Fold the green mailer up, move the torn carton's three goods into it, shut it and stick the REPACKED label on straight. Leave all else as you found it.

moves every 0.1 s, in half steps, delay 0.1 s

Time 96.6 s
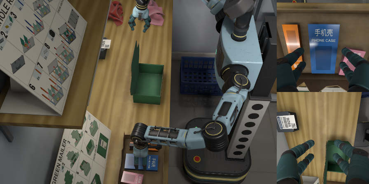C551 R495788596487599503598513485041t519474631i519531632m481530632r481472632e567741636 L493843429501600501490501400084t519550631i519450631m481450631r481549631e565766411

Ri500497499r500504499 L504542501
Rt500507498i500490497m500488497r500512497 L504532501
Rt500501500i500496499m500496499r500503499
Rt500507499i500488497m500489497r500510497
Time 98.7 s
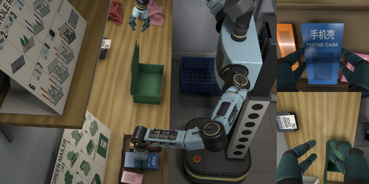C551 R495788596487599503598513485030t519477631i519523631m481523631r481477631e567741636 L493846429500600501490501400073t519544631i519454631m481455631r481545631e564766411

L502400501e515480494
L502406501
L504416501498500499500
L504440501
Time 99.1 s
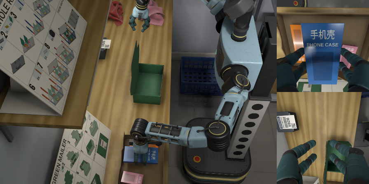C551 R495788596487599503598513485030t519477631i519523631m481523631r481477631e567741636 L493833429500600501490501400073t519544631i519454631m481455631r481545631e567763410

hold
L502484501
hold
hold
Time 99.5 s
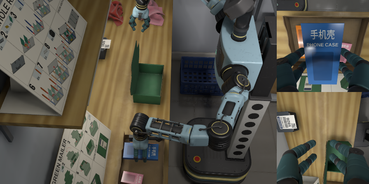C551 R495788596487599503598513485030t519477631i519523631m481523631r481477631e567741636 L494824429500600500491500400073t519544631i519454631m481455631r481545631e568762410

hold
L508498526500492500500
L513498555500482500500
L520496596500468500500
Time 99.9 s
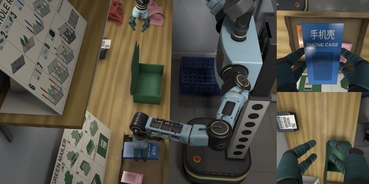C551 R495788596487599503598513485030t519477631i519523631m481523631r481477631e567741636 L494824430500600500492500400073t519544631i519454631m481455631r481545631e567762410

R503500503 L526494626500456500500
L532494651500448500500e462480523
L537494663502442501500e450472534
L538494670502440501500
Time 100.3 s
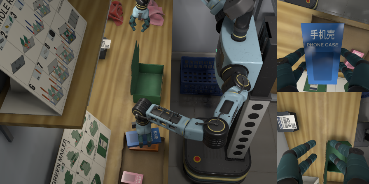C551 R495788596487599503598513485030t519477631i519523631m481523631r481477631e567741636 L497823450500600499516499401073t519544631i519454631m481455631r481545631e564761411

L538496672502438501500
L535496673502436501500
L533498674503432499500e416470585
L528498675503428499500e415468600
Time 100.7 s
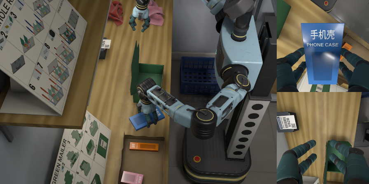C551 R495788597487599503598513485030t519477631i519523631m481523631r481477631e567741636 L502823477500600499548499412073t519544631i519454631m481455631r481545631e554756419

L522500675502422501500e416470615
L519502676502418501500e419478629
L517504677502416501500e429482636
L515506677502418501500e439490646
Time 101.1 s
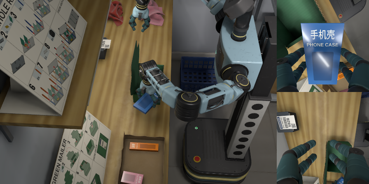C551 R495788597487599503598513485030t519477631i519523631m481523631r481477631e567741636 L505823504500600499580499440073t519544631i519454631m481455631r481545631e541751436

L513512676502422501500e451496652
L509530670504436501500
L505552656504452501500
L502584621504470501500
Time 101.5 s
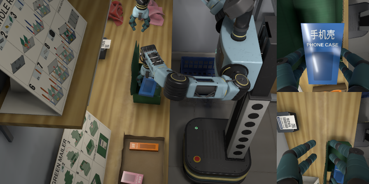C551 R495788597487599503598513485030t519477631i519523631m481523631r481477631e567741636 L506826531501600499597499476073t519544631i519454631m481455631r481545631e532750459

L501606583
L499608544e492562559
L500596519e496552537
L501572504
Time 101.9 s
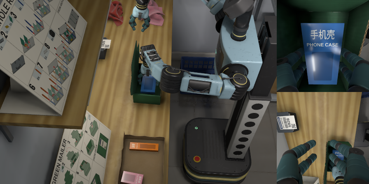C551 R495788597487599503598513485030t519477631i519523631m481523631r481477631e567741636 L506842545501600500599499486073t519544631i519454631m481455631r481545631e529759476

L500550500501500503500
L501532498
L501518498
hold
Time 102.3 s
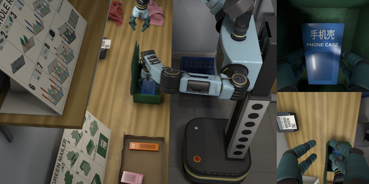C551 R495788597487599502598513485030t519477631i519523631m481523631r481477631e567741636 L506850545500600500599500486073t519544631i519454631m481455631r481545631e529764479

hold
hold
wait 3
R502498494 L501500496
L502500494
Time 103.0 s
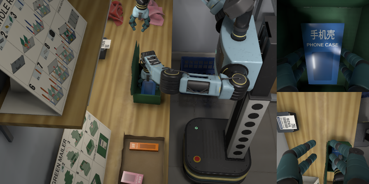C551 R495788597487599502598513485030t519477631i519523631m481523631r481477631e567741636 L506851545500600500599500486073t519544631i519455631m481455631r481545631e529765479

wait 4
Lt500498500i500504500m500504500r500496500
Lt500499500i500499500m500499500r500499500
Lt500502500i500498500m500498500r500502500
Lt500504500i500496500m500496500r500504500
Lt500507500i500494500m500494500r500507500
